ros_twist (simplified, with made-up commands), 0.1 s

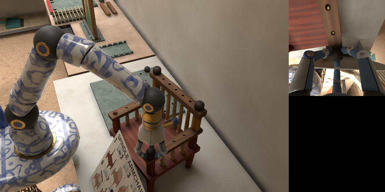R 448 -262 278, -1 -1 -100, -44 -90 1, 28, tips 0 -21 146, 20 10 146, -20 12 146. Base. Camera 228 -773 1064, 26 68 -68, 93 -37 -1

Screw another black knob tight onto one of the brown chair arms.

twist: {linear: {x: 0.000, y: 0.000, z: 0.012}, angular: {x: 0.00, y: 0.00, z: 0.00}}
gripper: {position: 0.029}
thumb: {thumb_x: 0.000, thumb_y: -0.014, thumb_z: 0.001}
index: {index_x: 0.015, index_y: 0.005, index_z: 0.001}
middle: {middle_x: -0.011, middle_y: 0.009, middle_z: 0.001}
cmd_vel: {linear: {x: 0.000, y: 0.000}, angular: {z: 0.00}}
